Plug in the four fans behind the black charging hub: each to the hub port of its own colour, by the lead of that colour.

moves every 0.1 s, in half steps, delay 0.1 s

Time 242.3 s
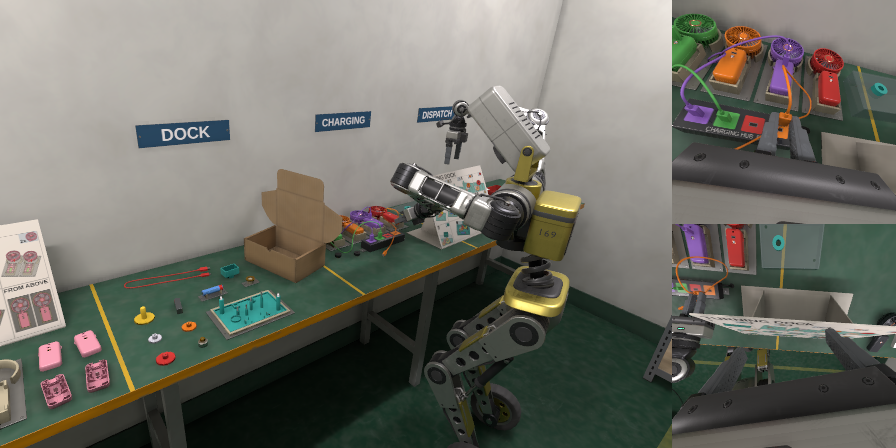C524 R629606666500600500556500583110e699558650 L573663631452561563579500561016e560592549

L500502500
hold
hold
hold
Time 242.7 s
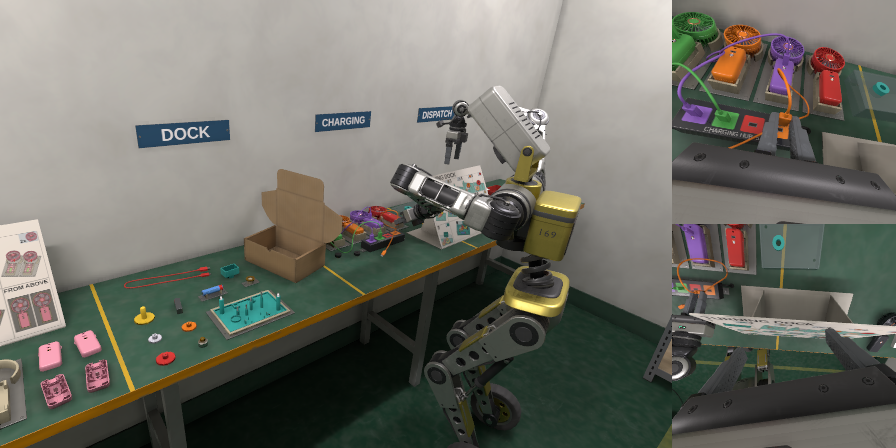C524 R629606666500600500556500583110e699559650 L572664631452561563579500561016e560593549

hold
L498512501501498502500
L497524502
L499528503501498502500
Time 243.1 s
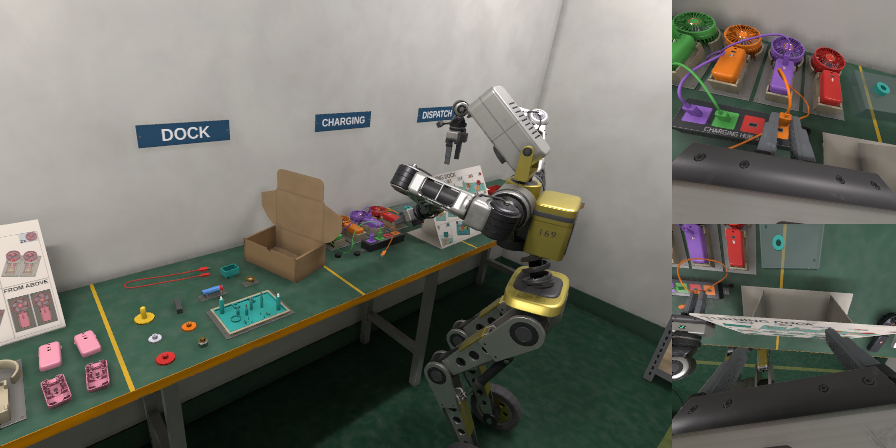C524 R629606666500600500556500583110e699558650 L572665632451561563579500561016e560594549

L501526502
L500522500
L499518498
L500516500
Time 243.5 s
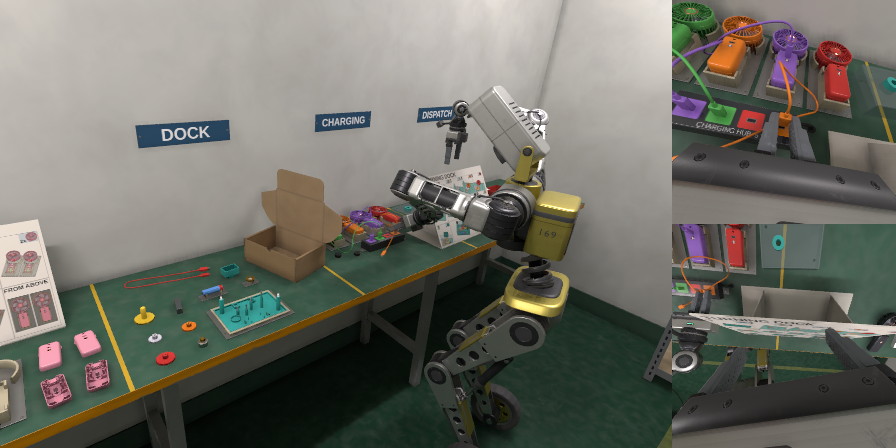C524 R629606666500600500556500583110e699559650 L572670632450560562578501562016e561598551

L499520498
L498520501
L498526501e503510505
L497528499e503510505
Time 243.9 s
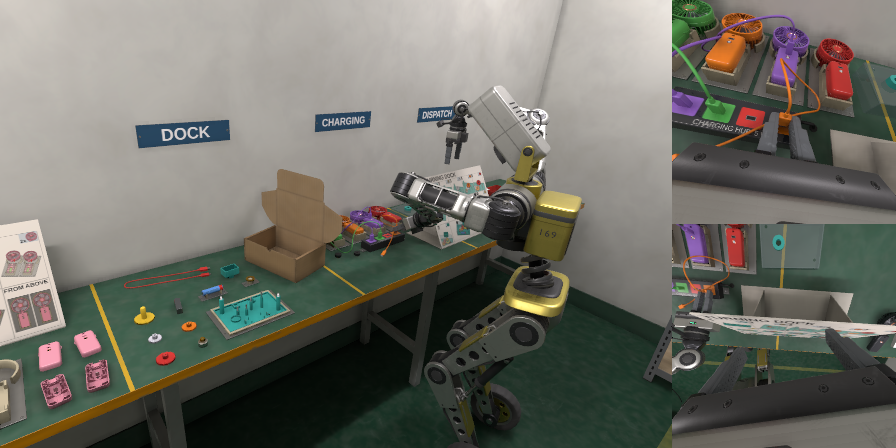C524 R629605665500600500556500583110e699558650 L572672632450559563578500562016e561600551

L497532499e502514503
L498528501
hold
hold
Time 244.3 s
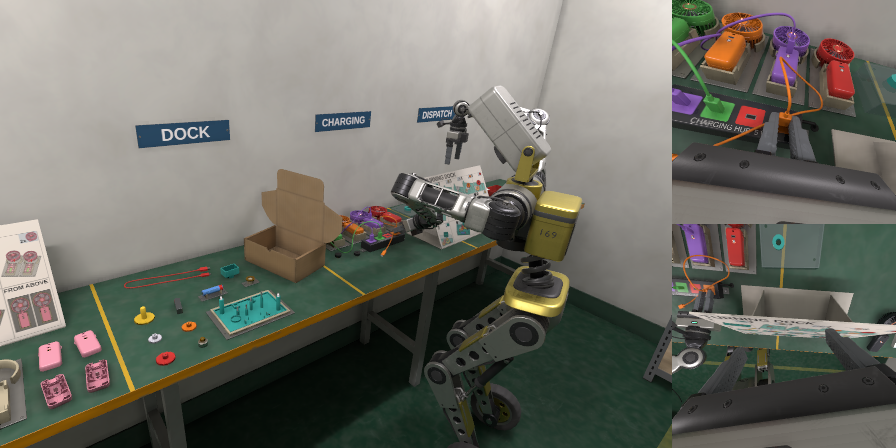C524 R629606665500600500556500583110e699559650 L572673632449558564578500562016e561601552

hold
L500516500
L500508500
L500504500
L500502500498500497513
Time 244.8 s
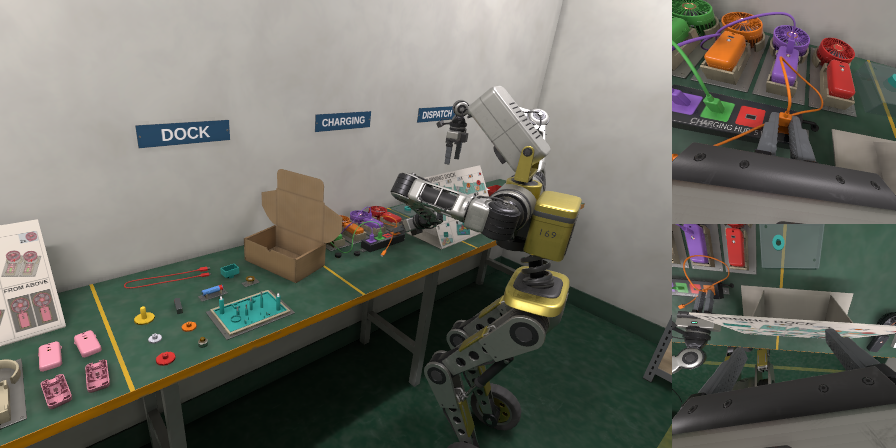C524 R629606666500600500556500583110e699559650 L572673632450559563578501562016e561601551

hold
hold
L500498500
hold
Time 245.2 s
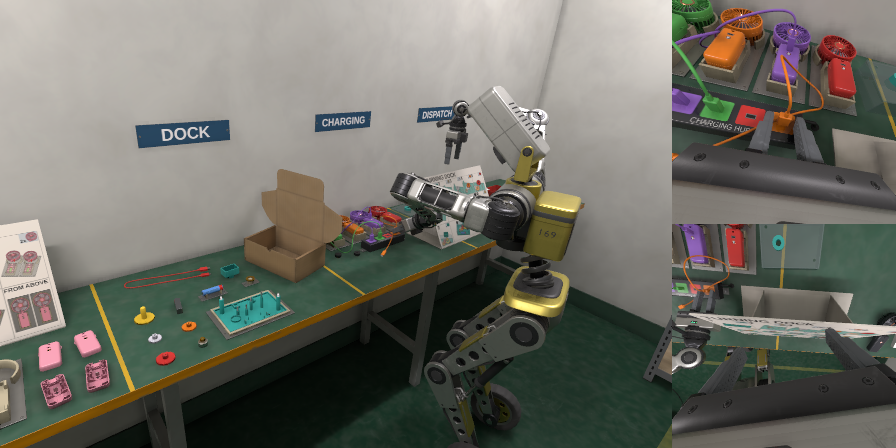C524 R629606666500600500556500583110e699559650 L572673632450560563578500562029e561601551

hold
hold
L502496496
L506492491500502500500
L512482485496506498500
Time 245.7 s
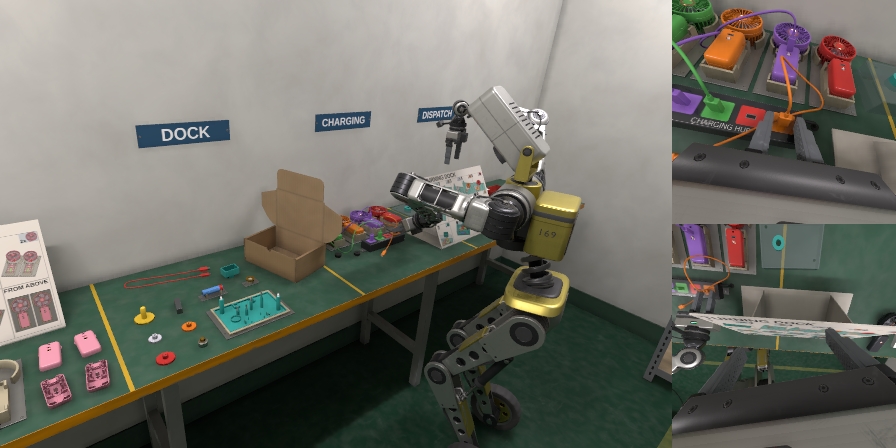C524 R629606666500600500556500583110e699559650 L572673632450560563578500562029e561600551

L512472482491510494500
L510460482483516489500e488440472
L507450481477524487500
L500444481473530484500
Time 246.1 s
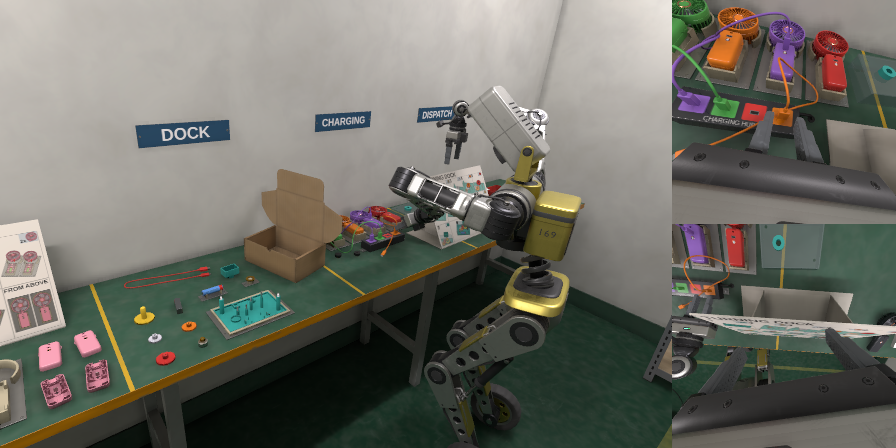C524 R629606666500600500556500583110e699558650 L575667628458566562583501556029e559593547

L491442479467532483500
L485444477466534484500
L481448472465534487500
L476460463465534490500
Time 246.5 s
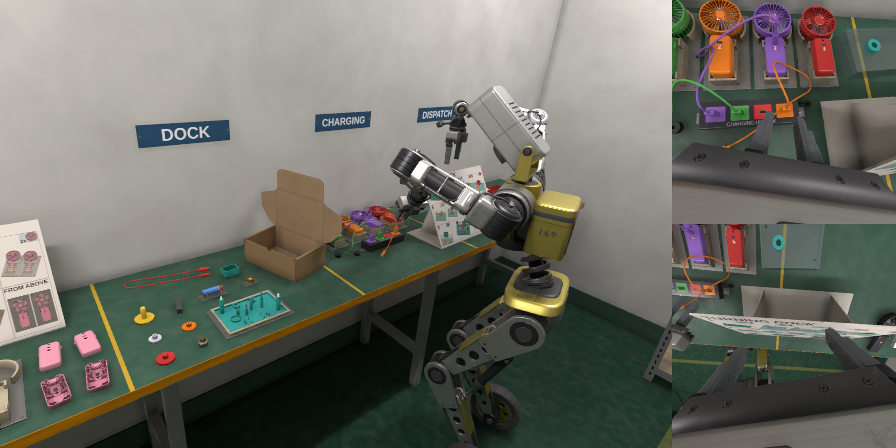C524 R629606666500600500556500583110e699558650 L573655623480583552594501535029e557577536

L471470457463536491500
L470486451462536494500
L469498449463536495500
L470510451463536498500
